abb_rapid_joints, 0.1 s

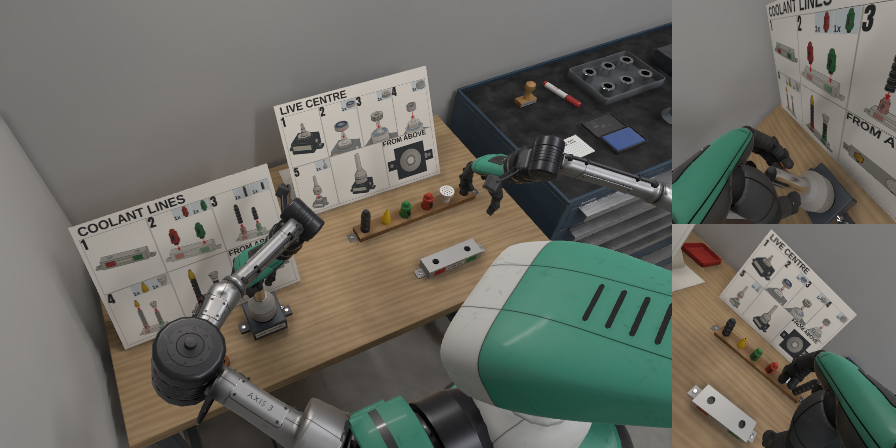R joints 105 77 -83 127 76 -76 46, 450 -242 1095, -1 0 -100, 100 10 -1, 58, tips 14 10 124, 24 83 125, 6 83 125, -10 40 66, -21 39 59. L joints 114 43 -112 102 76 -105 134, 501 250 1016, 0 -1 -100, -18 -98 1, 27, tips 15 -26 124, 24 -68 126, 6 -68 125, -10 -40 66, -21 -39 59. Torso joints 280. Base. Camera -100 337 1932, 57 -25 -78, -42 -91 -1
T_ROB_R: MoveAbsJ [105.0,77.1,-83.4,127.3,75.7,-75.8,46.5], vmax, fine, tool0;
T_ROB_R: g_MoveTo 57.7;
T_ROB_R: Set_thumb [14.4,10.3,124.1];
T_ROB_R: Set_index [23.7,82.7,125.1];
T_ROB_R: Set_middle [6.3,83.3,124.9];
T_ROB_R: Set_ring [-9.9,40.2,65.7];
T_ROB_R: Set_little [-21.4,38.7,59.3];
T_ROB_L: MoveAbsJ [114.5,43.2,-111.9,102.4,75.9,-104.9,133.8], vmax, fine, tool0;
T_ROB_L: g_MoveTo 27.2;
T_ROB_L: Set_thumb [15.1,-25.7,124.2];
T_ROB_L: Set_index [23.9,-67.9,125.5];
T_ROB_L: Set_middle [6.1,-68.0,124.9];
T_ROB_L: Set_ring [-9.7,-40.3,65.7];
T_ROB_L: Set_little [-21.4,-39.4,59.3];
Set_torso [279.9];
Set_base [0.0,0.0,0.0];

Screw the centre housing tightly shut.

T_ROB_R: MoveAbsJ [105.1,77.1,-83.3,127.4,75.8,-76.0,46.5], vmax, fine, tool0;
T_ROB_R: Set_thumb [14.5,10.3,124.2];
T_ROB_R: Set_index [23.7,83.1,125.1];
T_ROB_R: Set_middle [6.3,83.3,124.8];
T_ROB_R: Set_ring [-9.9,40.1,65.3];
T_ROB_R: Set_little [-21.1,38.7,59.3];
T_ROB_L: MoveAbsJ [116.5,39.4,-115.2,97.7,82.3,-106.7,141.5], vmax, fine, tool0;
T_ROB_L: Set_thumb [15.4,-25.5,123.9];
T_ROB_L: Set_index [23.9,-67.8,125.1];
T_ROB_L: Set_middle [6.1,-68.0,124.8];
T_ROB_L: Set_ring [-9.7,-40.2,65.2];
T_ROB_L: Set_little [-21.1,-39.5,59.2];
Set_torso [279.1];
